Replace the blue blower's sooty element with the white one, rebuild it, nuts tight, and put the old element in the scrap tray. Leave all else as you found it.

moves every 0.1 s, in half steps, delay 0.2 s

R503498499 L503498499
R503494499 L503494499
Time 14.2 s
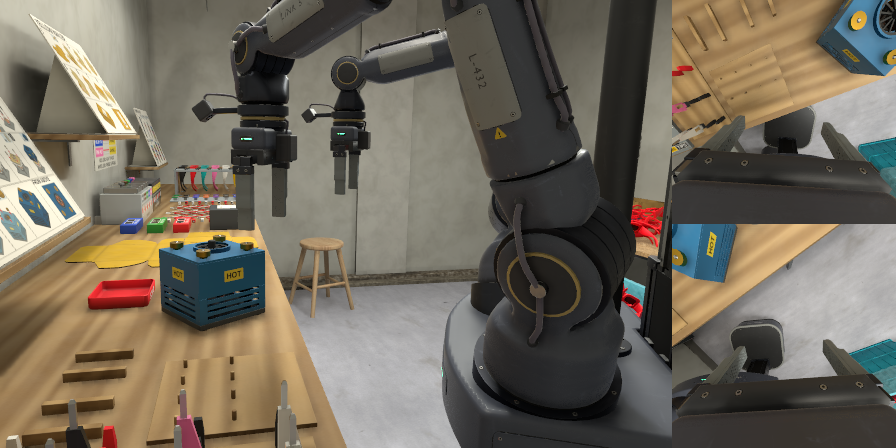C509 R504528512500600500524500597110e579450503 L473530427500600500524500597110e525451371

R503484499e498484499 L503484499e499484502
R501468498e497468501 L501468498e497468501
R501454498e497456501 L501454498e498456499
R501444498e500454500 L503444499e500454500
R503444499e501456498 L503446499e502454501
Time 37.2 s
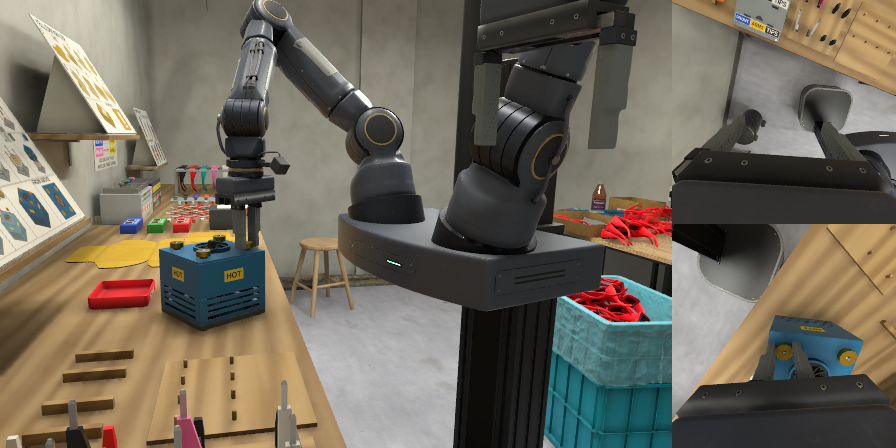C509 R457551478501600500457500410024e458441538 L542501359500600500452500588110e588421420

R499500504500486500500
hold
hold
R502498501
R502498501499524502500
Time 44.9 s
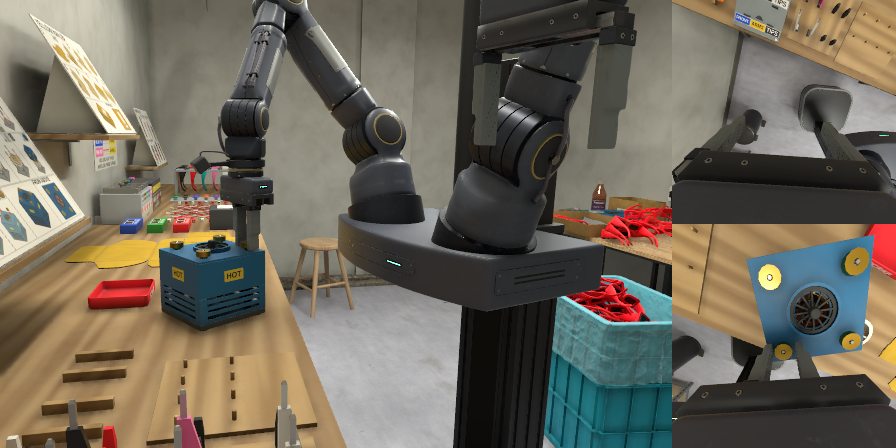C509 R457551479500600500440500580031e467432528 L542501359500600500452500588110e588421419

R501498503500612500500
R501500503500610500500e518492481
R501500503500608500500
R501500503500612500500
R500498500500586500500
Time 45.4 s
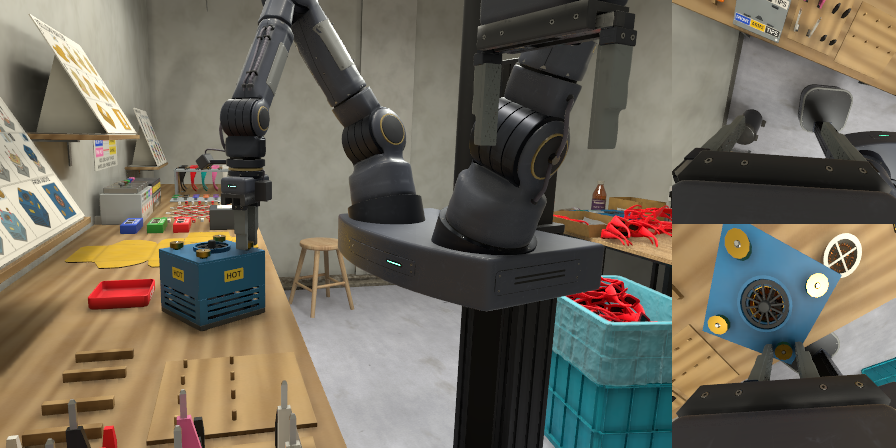C509 R457551479500600500533500594031e473429522 L542501359500600500452500588110e588421420

R502498501500548500500
hold
R501498503
hold
R501498503500498500479
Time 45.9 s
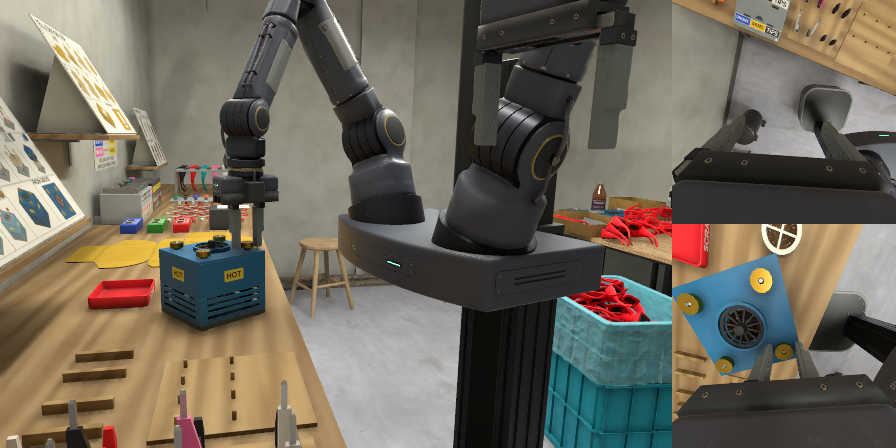C509 R457551479500600500581500558031e476427518 L542501359500600500452500588110e588421420

hold
hold
hold
hold
hold
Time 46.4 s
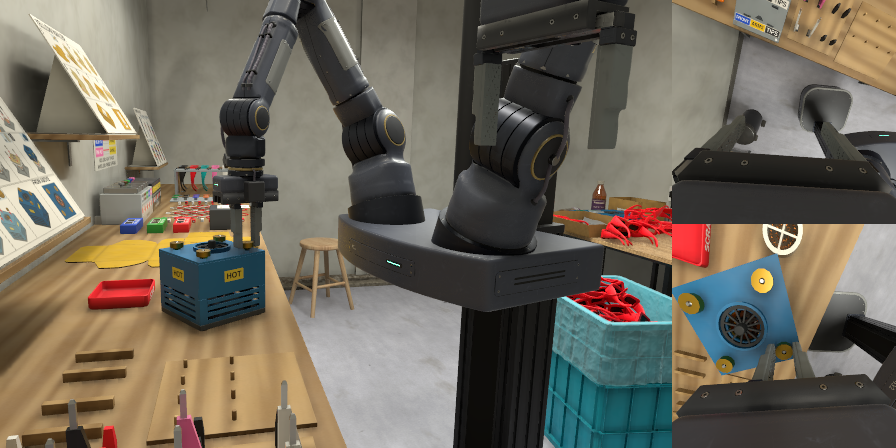C509 R457551479500600500581500559024e476427519 L542501359500600500452500588110e588421420

R501500503500476500500
R501500503500436500500
R501500503500404500500
R501500503500390500500
R501500503500388500500e475514527
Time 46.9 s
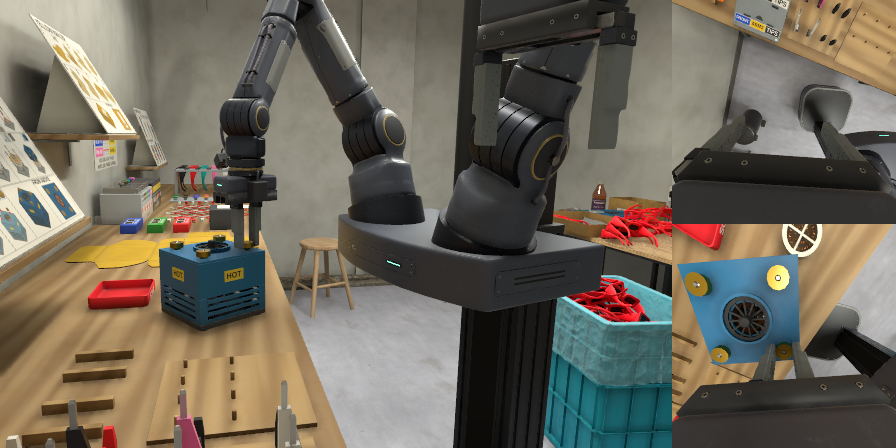C509 R457551479500600500561500579023e475428520 L542501359500600500452500588110e588421420

R501500503500388500500
R501500503500390500500
R501500503500392500500
R501500503500388500500
R501500503500390500500
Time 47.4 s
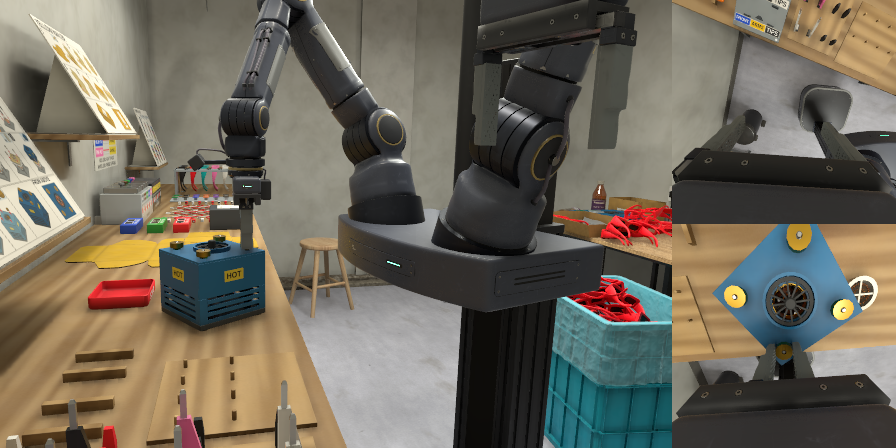C509 R457551478500600500467500594023e470431526 L542501359500600500452500588110e588421420

R501500503500390500500
R501500503500390500500e477518523
R501500503500388500500
R501500504500390500500
R501500504500390500500
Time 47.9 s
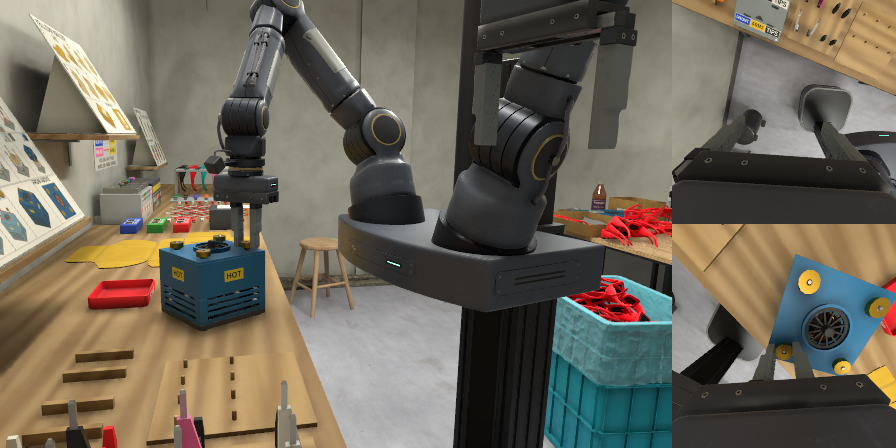C509 R457551478500600500403500525023e465434531 L542501359500600500452500588110e588421420

R501500504500390500500
R501500504500390500500
R501500504500388500500
R501500504500390500500e480524520
R501500503500388500500
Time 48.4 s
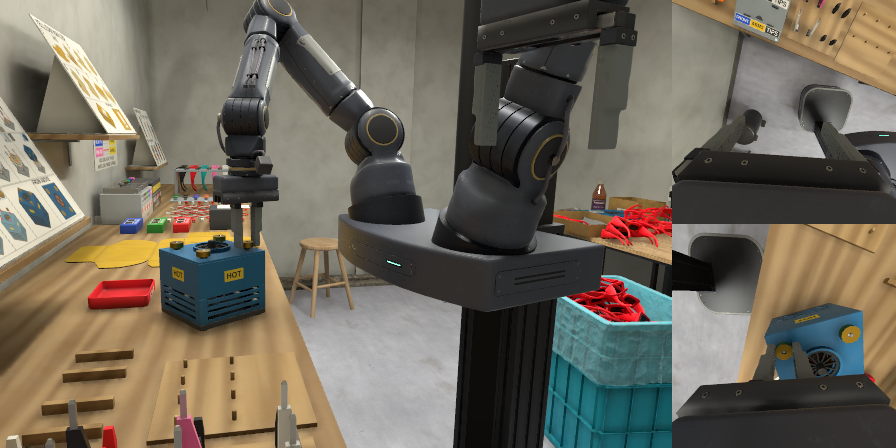C509 R457551478500600500425500434023e461439536 L542501359500600500452500588110e588421420

R499498502499414502500
R499496502499452502500
R501494503
R501494503500500500500
hold
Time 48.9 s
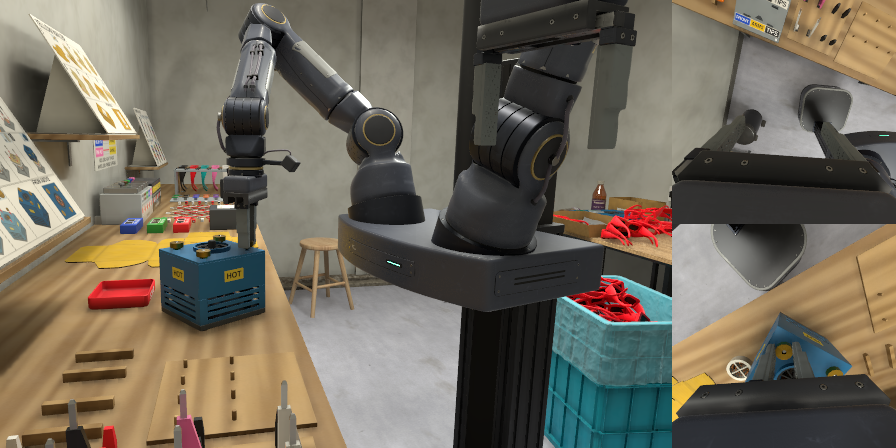C509 R457550479500600500485500401023e457443540 L542501359500600500452500588110e588421420

hold
hold
R499478502
R498460506500502500500
R495460515500512500500
R491476524500524500500
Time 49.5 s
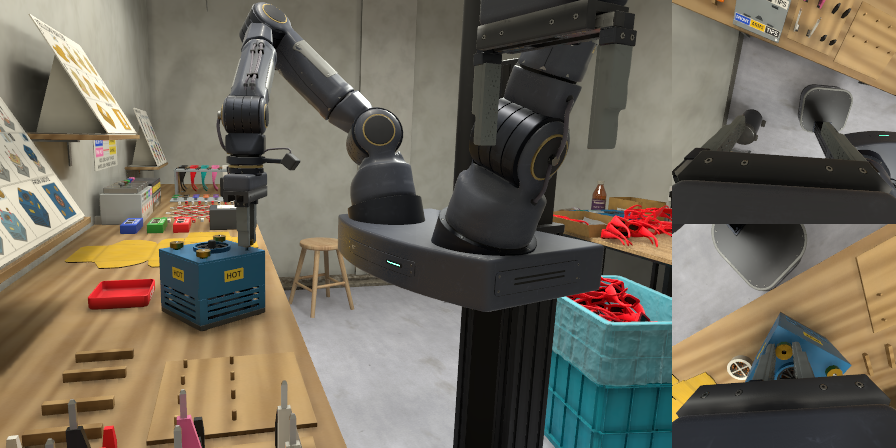C509 R457549479500600500485500401023e458442541 L542501359500600500452500588110e588421420

R487488531500534500500
R483494536500538500500
R481498540500538500500
R481500540500540500500
R481500540500540500500
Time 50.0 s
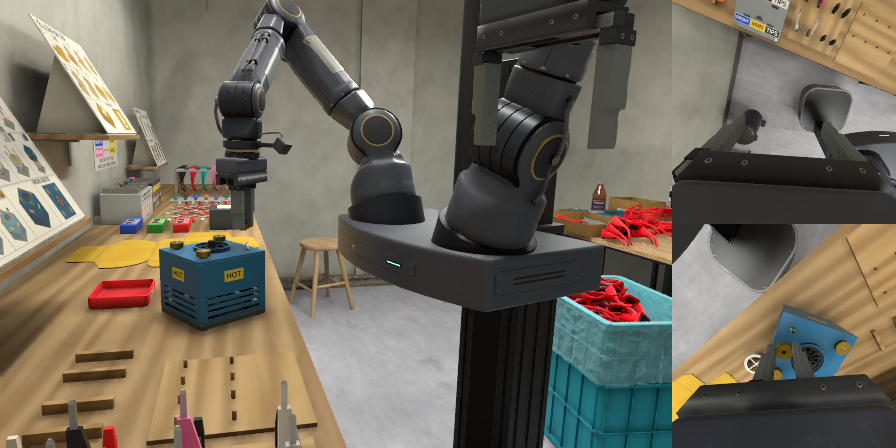C509 R454543485500600500464500407023e465437546 L542501359500600500452500588110e588421420

R481500540500538500500
R481498540500538500500
R483498541500540500500
R484498539500540500500
R483500541500540500500
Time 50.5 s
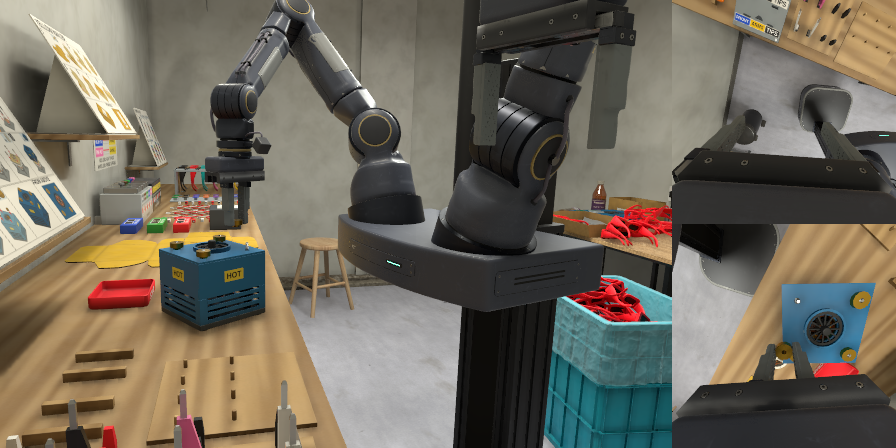C509 R449543493500600500437500422023e470434551 L542501359500600500452500588110e588421419

R481500540502540501500
R481500540502540501500
R483502536500538500500e508498513
R483504536500538500500
R485508535500540500500
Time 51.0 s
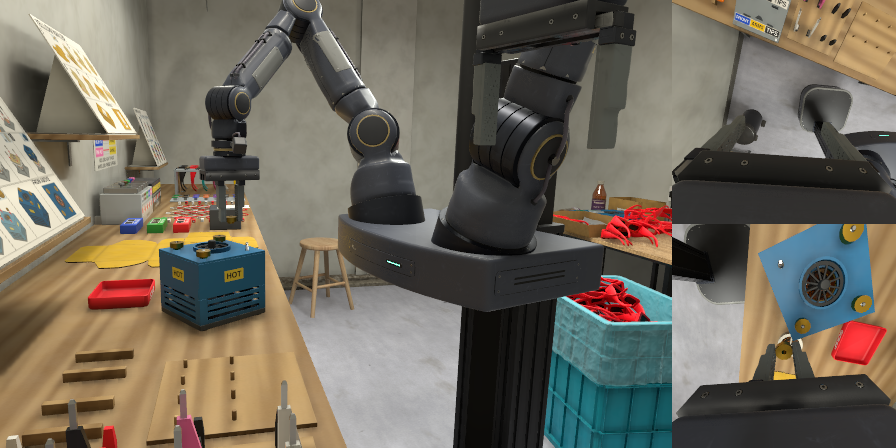C509 R444543504500600500412500453023e475432554 L542501359500600500452500588110e588421419

R485510535500538500500
R484518537500538500500
R481526540500536500500
R481538542499538502500
R481548542499538502500
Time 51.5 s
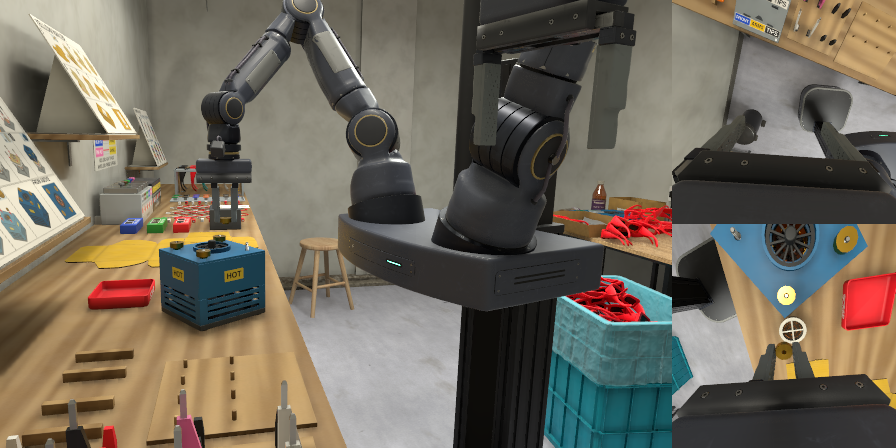C509 R439546513501600500401501485023e476432556 L542501359500600500452500588110e588421419

R483556541502538501500
R481560542502540501500
R481560540500540500500
R481560540500540500500
R484560537500538500500
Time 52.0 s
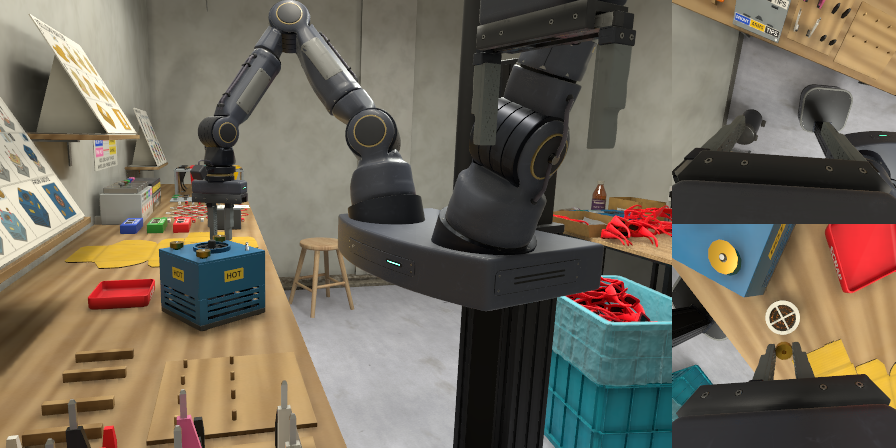C509 R434559524500600500402500520023e468438557 L542501359500600500452500588110e588421419

R484558532499536502500
R489552526499528502500
R494542517502514501500
R499538508502506501500e477530500
R499534502e478528501
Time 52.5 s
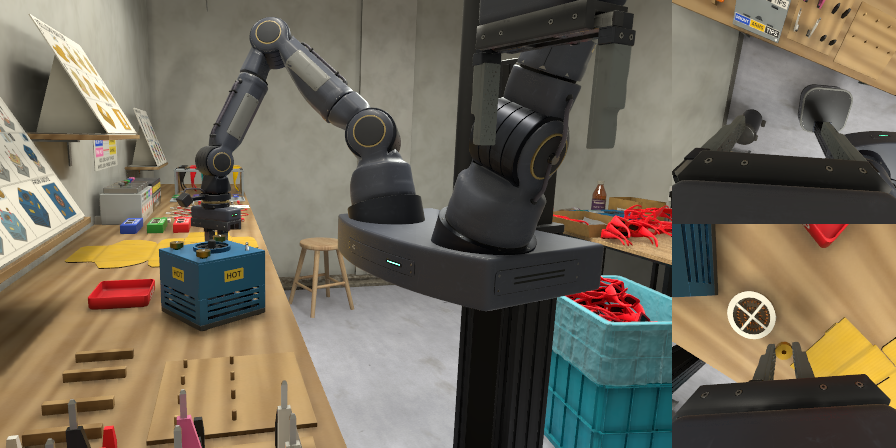C509 R429574532500600499413500550023e459447557 L542501359500600500452500588110e588421419

R502528501e482522498
R502518501e487514495
R502508501e494506498
Re498502499
hold
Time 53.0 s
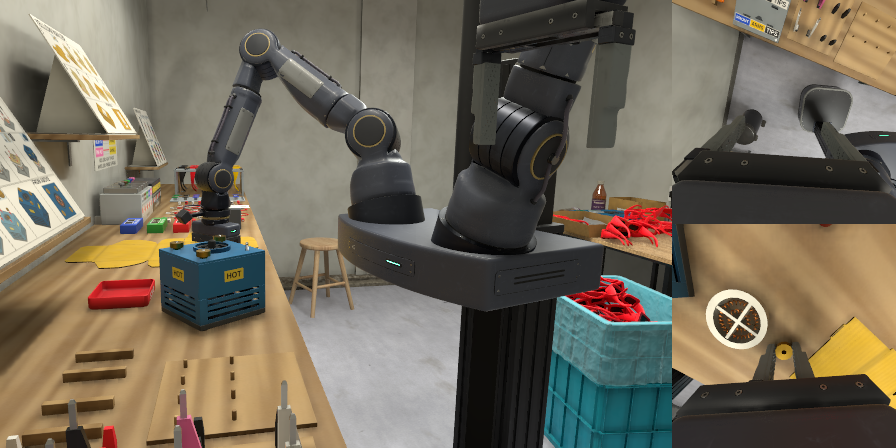C509 R429583533500600500415500552023e454453556 L542501359500600500452500588110e588421420

hold
R502498501
hold
hold
hold
R502500501500500500512
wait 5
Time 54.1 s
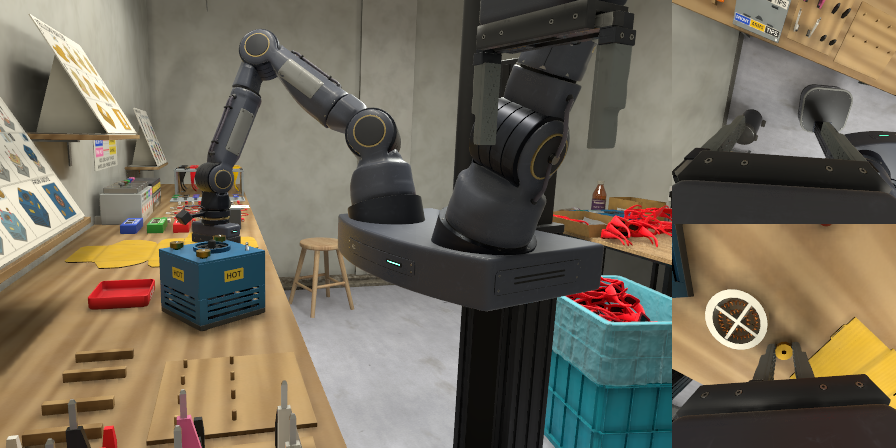C509 R429583533500600500415500552023e454453556 L542501359500600500452500588110e588421419

R500490500
R500474500
R501458496498502499500
R505452491498512499500
R507454486500522500500
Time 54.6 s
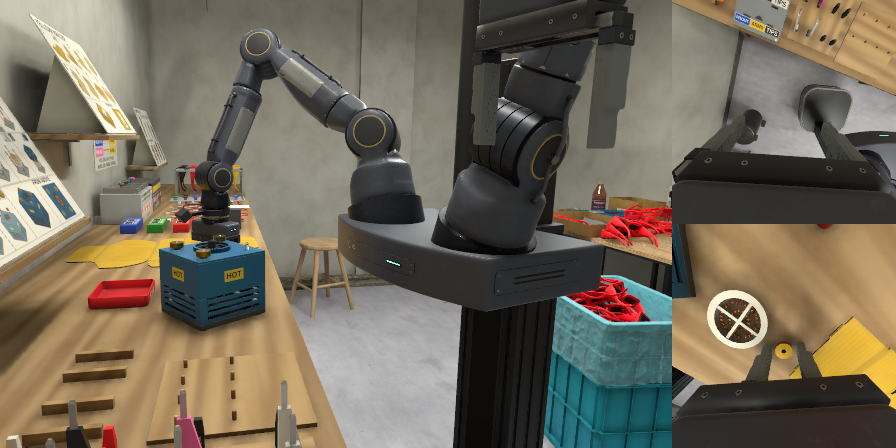C509 R429581533500600500415500552035e455452557 L542501359500600500452500588110e588421420

R508458479500532500500
R507460475500536500497
R510460474500540500500
R511462474500538500500
R510462474500538500500
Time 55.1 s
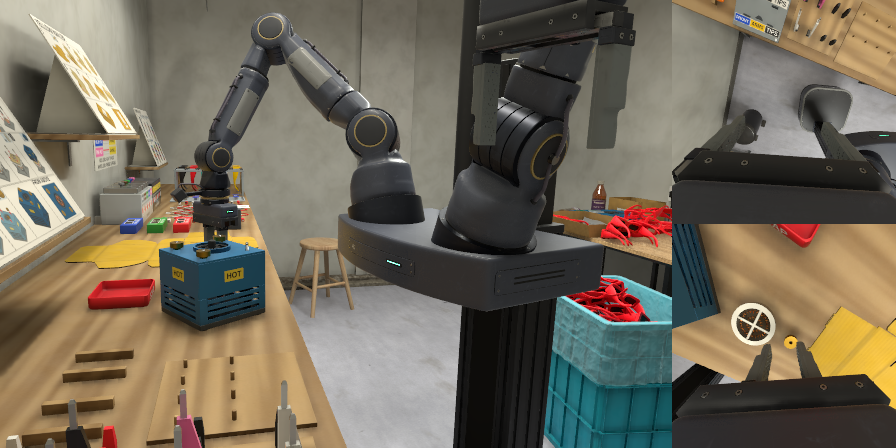C509 R430569529500600500427500569035e461444555 L542501359500600500452500588110e588421419

R510460474500538500500
R510460474500540500500
R511462474500540500500
R510462474500538500500
R510462474498538499500
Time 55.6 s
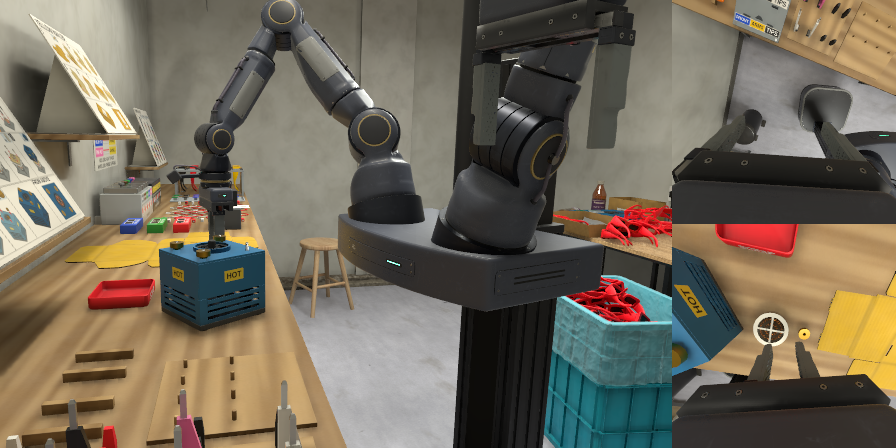C509 R432560522500600500455500589032e467436550 L542501359500600500452500588110e588421419

R510464474498538499500
R510468472500538500500
R512472468500538500500
R511478470500538500500
R510482474500538500500
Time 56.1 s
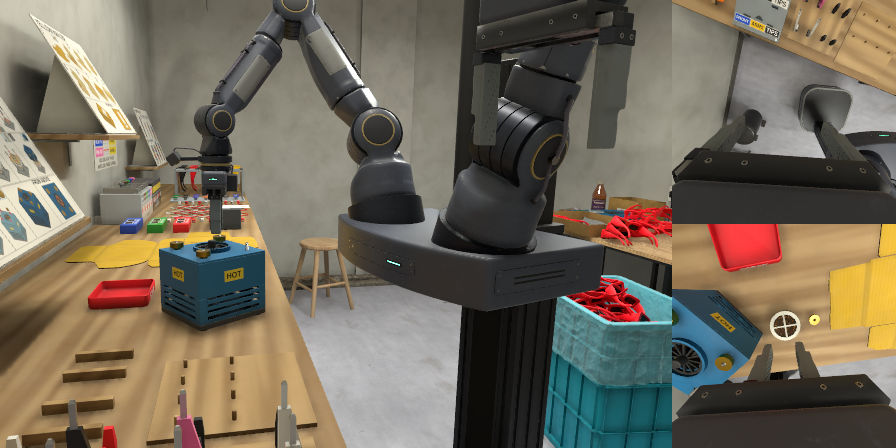C509 R434551515500600500488500599032e473431547 L542501359500600500452500588110e588421419

R509486476500540500500
R508488477500540500500
R510492478500538500500
R508494477500538500500e498498493
R508494477498538499500
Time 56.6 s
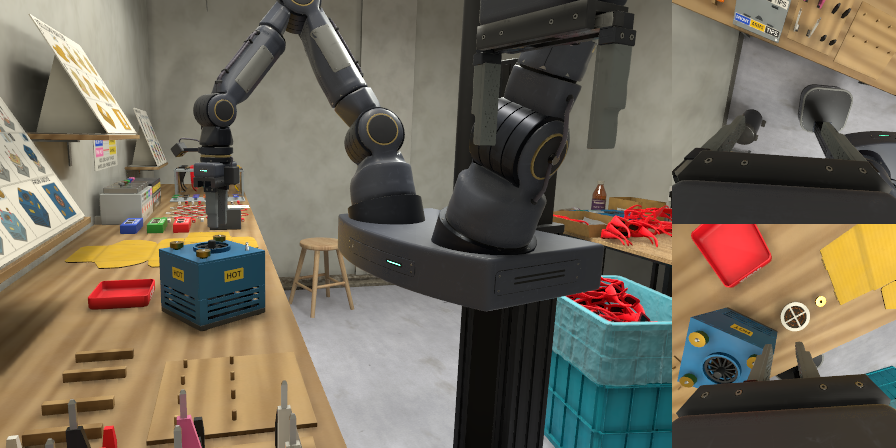C509 R436546508500600500523500597032e475429543 L542501359500600500452500588110e588421419

R508494477498538499500
R509496476500540500500
R509498476500538500500
R510498474500540500500
R510498474500540500500
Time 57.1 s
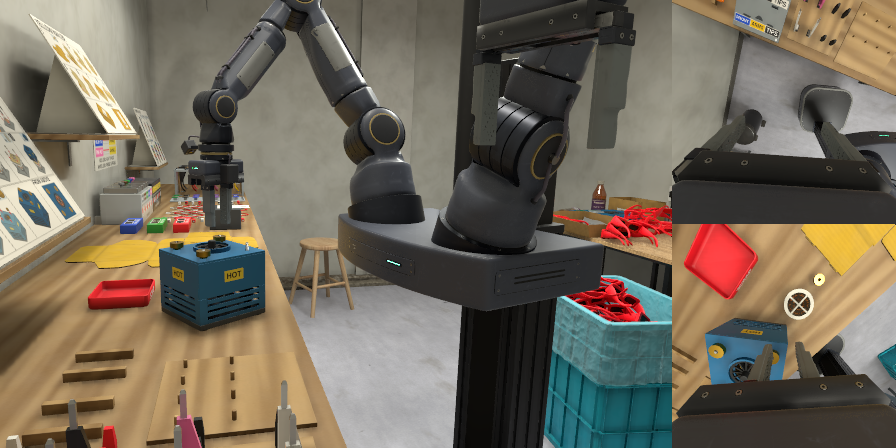C509 R438545502500600500554500584032e475428540 L542501359500600500452500588110e588421419

R509498476500536500500
R507500481500528500500
R506500489500518500500
R504498495499510502500
hold
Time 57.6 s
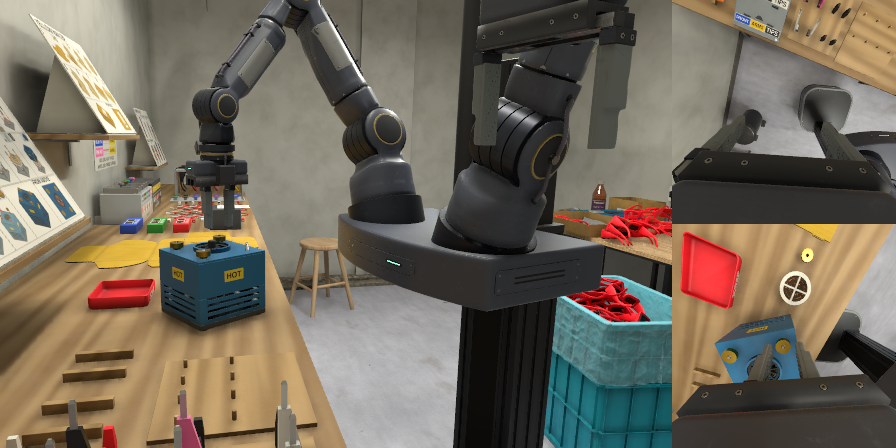C509 R440545495500600500578500563032e474428534 L542501359500600500452500588110e588421419

hold
hold
R502512501
R502524501
R502528501501500498500
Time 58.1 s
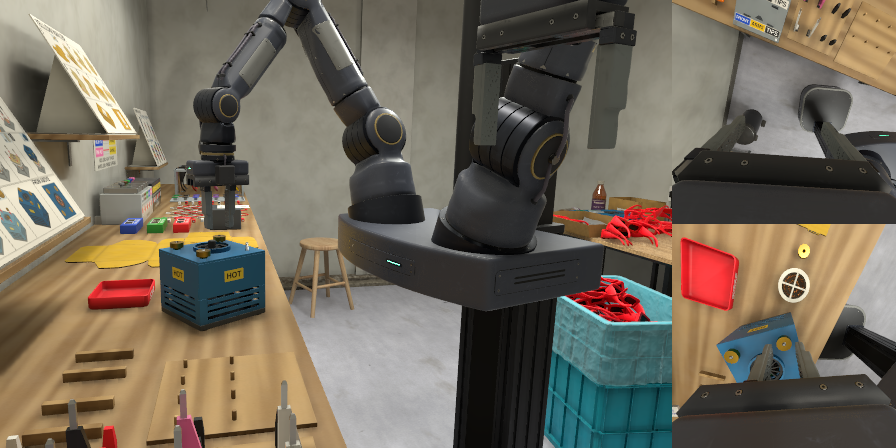C509 R441545494500600500581500559032e475428534 L542501359500600500452500588110e588421420

R501524503
R501518503
R501512503
hold
R502500501
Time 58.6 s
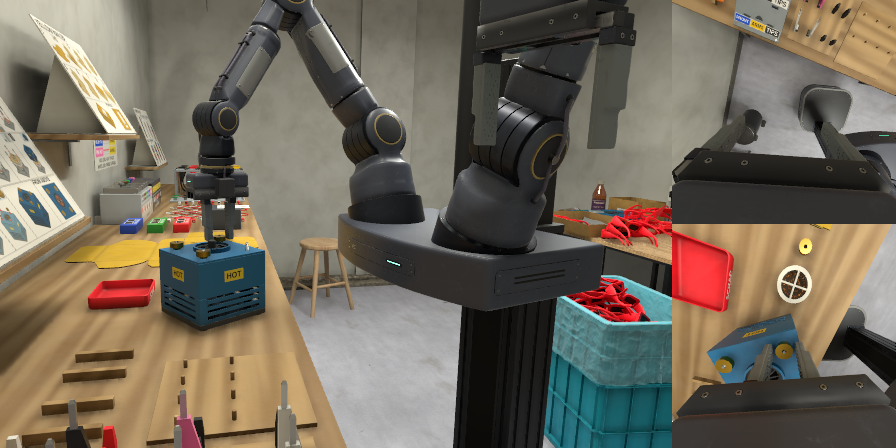C509 R441551494501600500581499559032e471430531 L542501359500600500452500588110e588421419

R502498501498500499478
hold
hold
hold
hold
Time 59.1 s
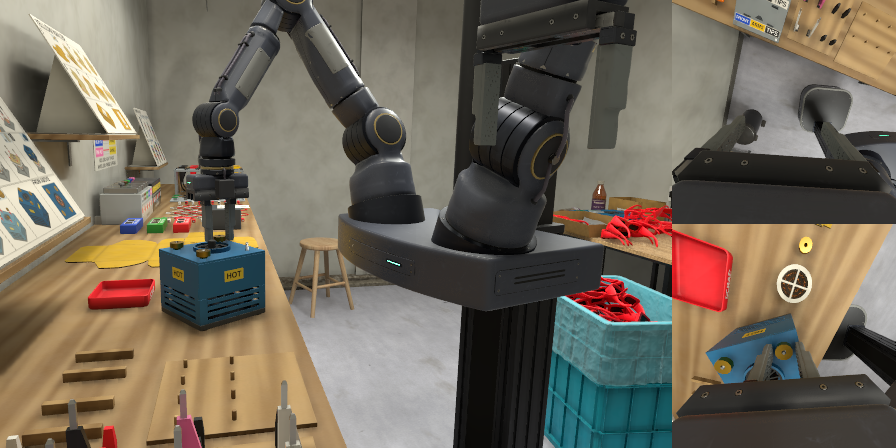C509 R441552494501600500581499559032e470430531 L542501359500600500452500588110e588421420

hold
R502498501499492502500
R502500501499456502500
R502500501499416502500
R502500501500394500500
R502500501500390500500
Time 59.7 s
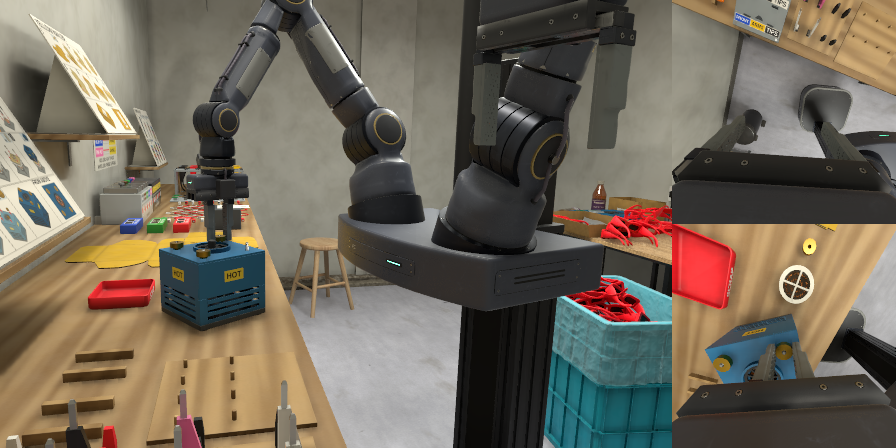C509 R441552494500600500574500568024e470430531 L542501359500600500452500588110e588421419

R502500501500390500500
R502500501500388500500e485514529
R502500501500388500500
R501500503500388500500
R501500503498388499500
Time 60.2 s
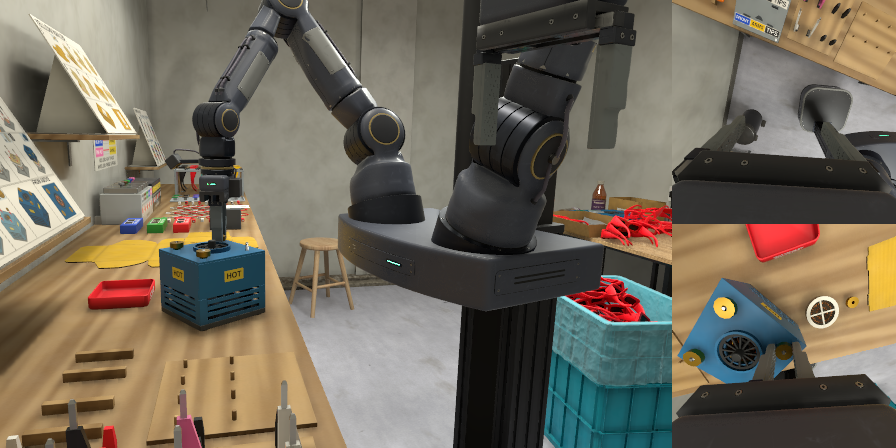C509 R441552494500600500487500599024e467433537 L542501359500600500452500588110e588421420

R501500503498390499500
R501500503500390500500
R501500503500388500500
R501500503500390500500e487518525
R501500503500390500500
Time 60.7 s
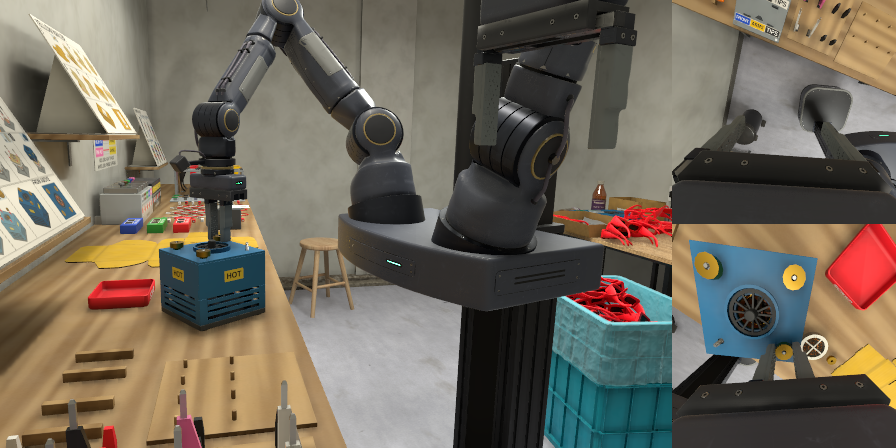C509 R441552494500600500410500544024e464436543 L542501359500600500452500588110e588421419

R501500503498390499500
R501500503498388499500
R501500503499390502500
R501500503499390502500
R501500503499386502500e487524525
